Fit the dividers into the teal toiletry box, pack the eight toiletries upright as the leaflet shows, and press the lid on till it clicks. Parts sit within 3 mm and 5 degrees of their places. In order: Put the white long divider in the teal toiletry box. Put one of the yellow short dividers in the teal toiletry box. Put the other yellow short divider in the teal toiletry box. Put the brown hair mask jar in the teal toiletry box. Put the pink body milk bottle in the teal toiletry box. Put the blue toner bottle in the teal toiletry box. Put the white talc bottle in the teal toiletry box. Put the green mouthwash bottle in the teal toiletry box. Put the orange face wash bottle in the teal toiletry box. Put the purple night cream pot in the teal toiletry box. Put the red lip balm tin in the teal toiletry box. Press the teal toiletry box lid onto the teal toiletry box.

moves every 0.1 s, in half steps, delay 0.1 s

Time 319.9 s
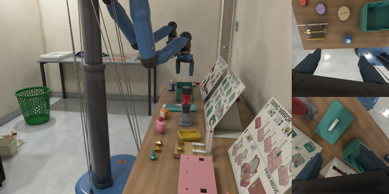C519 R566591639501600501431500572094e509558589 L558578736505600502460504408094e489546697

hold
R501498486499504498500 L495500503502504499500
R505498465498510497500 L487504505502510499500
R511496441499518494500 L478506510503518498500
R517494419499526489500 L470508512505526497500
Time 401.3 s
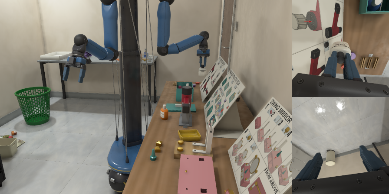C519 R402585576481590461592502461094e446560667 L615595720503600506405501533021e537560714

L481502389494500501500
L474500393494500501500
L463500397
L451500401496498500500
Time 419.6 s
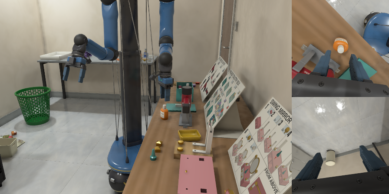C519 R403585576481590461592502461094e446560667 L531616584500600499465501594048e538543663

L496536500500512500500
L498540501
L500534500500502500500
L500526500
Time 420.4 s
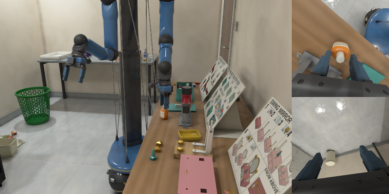C519 R402585576481590461592502461094e446560667 L530626584500600500471500596048e537541659

L500500500500500500460
L500498500500500500460
hold
L500500500500500500460
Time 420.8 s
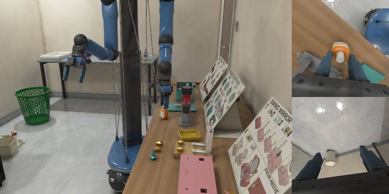C519 R402585576481590461592502461094e446560667 L530626584500600500471500596026e537541659

hold
hold
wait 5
L500478500
L502456503500502500500
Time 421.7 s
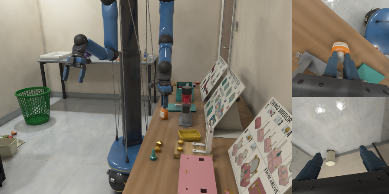C519 R402585576481590461592502461094e446560667 L530626584500600500471500596019e537541659

L511442519496508500500
L523436537493516499500
L538444559490524499500
L547456575486530496500
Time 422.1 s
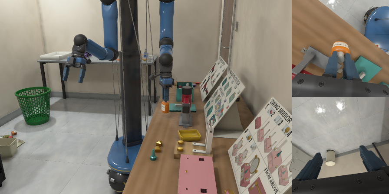C519 R402585576482590461592502461094e446560667 L533615588500600497477503597019e539548669

L553464585487534493500
L555468586489536492500
L556470588492536493500
L556470588496536493500
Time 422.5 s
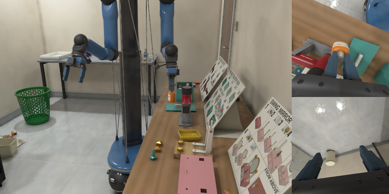C519 R403585576482590461592502461094e446560667 L544606605501599486502514599019e543557693

L557470589500536491500
L557470589502536492500
L557472589507536492500
L557472589509536492500
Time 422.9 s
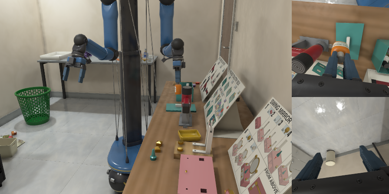C519 R402585576482590461592502461094e446560667 L556599625502599484530515594019e543560711

L553472585509536492500
L549474578509532495500
L540480563509526495500
L530484545507520496500
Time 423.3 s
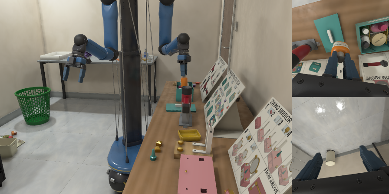C519 R403585576481590461592502461094e446560667 L567593644503599489554508584019e540560722

L517492527
L507498508502504499500
hold
hold
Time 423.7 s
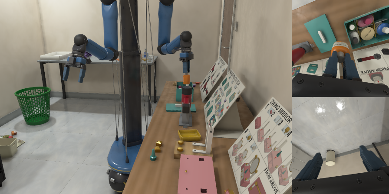C519 R403585576481590461592502461094e446560667 L571591650504600492562504579019e539559724

hold
B500498506
B501494517
B501489530
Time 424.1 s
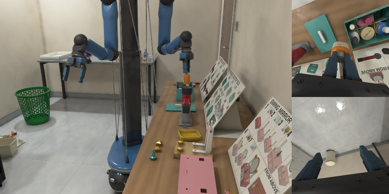C519 R403585576482590461592502462094e446560667 L572591650504600492561504579019e538559724

B502485541
L497498499 B503481552
B504477561
B504475568
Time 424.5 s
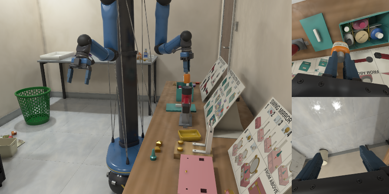C519 R415584563487590459596502473094e446560658 L573591658505600492551504586019e531559726

B504474573
B504474575
B504474574
B505474572
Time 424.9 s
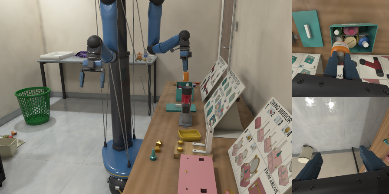C519 R442585542497590457600502498094e450560640 L573591673507600494529504596019e513559729

B504476567
B503479559
B503482550
B502486540
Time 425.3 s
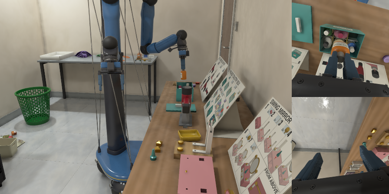C519 R465585531505590457599502515094e454560631 L570591683508600495512504599019e504559728

B501490528
B500495515
hold
hold
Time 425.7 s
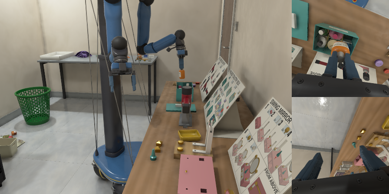C519 R477585528509590458597502524094e458560626 L568591688508600496503504600019e498559727

hold
hold
hold
L498502513501506502500
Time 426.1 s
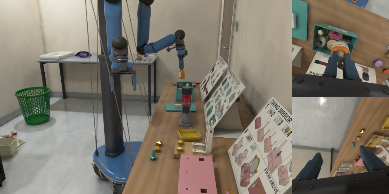C519 R478585528509590457597502524094e458560626 L568591688508600496502504600019e498559727

L495506528504512503500
L495516535507514508500
L495524535507512512500
L498530522505508509500
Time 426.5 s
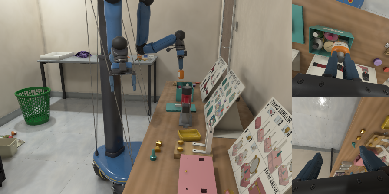C519 R477585528509590458597502524094e458560626 L568593693505600498510502600019e497559727

L499532507
L498522501501500502500
hold
hold
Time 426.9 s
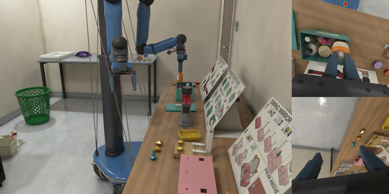C519 R478585528509590458597502524094e458560626 L567599696500600500513500599019e496559727

hold
L500498500
L500502500
L502516499500502500500
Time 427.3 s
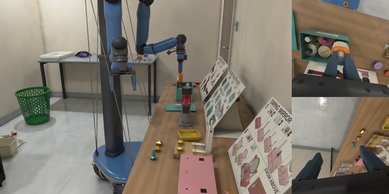C519 R477585528509590457597502524094e458560626 L567599696500600500513500599019e496559727

L502532499499504498500
L501540502
L501544502
L500544500
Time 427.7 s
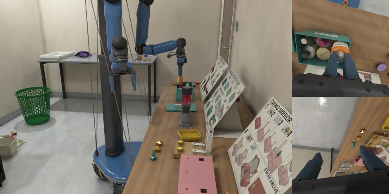C519 R477585528509590458597502524094e458560626 L568606696501600500515500599019e495559728

L498544501
L498546501
L500546500
L500542500
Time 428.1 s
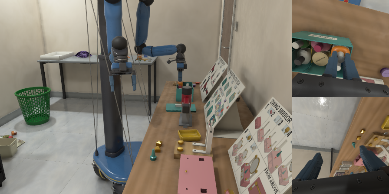C519 R477585528509590458597502524094e458560626 L568618696501600500515500599019e494559728

L500538500
L498528501
L498518501
L500510500
